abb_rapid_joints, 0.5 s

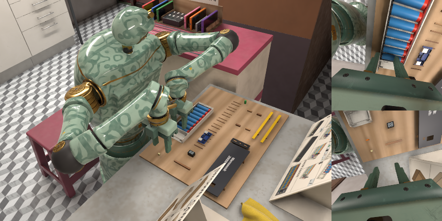R joints 120 48 -76 117 157 -134 -147, 468 -199 139, -1 0 -100, 100 -2 -1, 44. L joints 124 12 -95 118 132 -98 43, 392 -6 43, 0 0 -100, 100 -2 0, 40. Torso joints 153. Base. Camera 916 -653 851, -51 55 -66, 78 62 -8
T_ROB_R: MoveAbsJ [119.6,47.6,-76.2,116.6,157.4,-134.3,-146.5], vmax, fine, tool0;
T_ROB_R: g_MoveTo 43.9;
T_ROB_L: MoveAbsJ [123.7,11.9,-95.0,117.8,132.4,-98.3,43.2], vmax, fine, tool0;
T_ROB_L: g_MoveTo 39.9;
Set_torso [152.8];
Set_base [0.0,0.0,0.0];

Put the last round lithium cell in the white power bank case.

T_ROB_R: MoveAbsJ [119.6,47.6,-76.2,116.5,157.4,-134.3,-146.6], vmax, fine, tool0;
T_ROB_L: MoveAbsJ [123.0,11.8,-95.5,117.8,131.3,-97.9,43.2], vmax, fine, tool0;
Set_base [0.1,0.1,0.0];
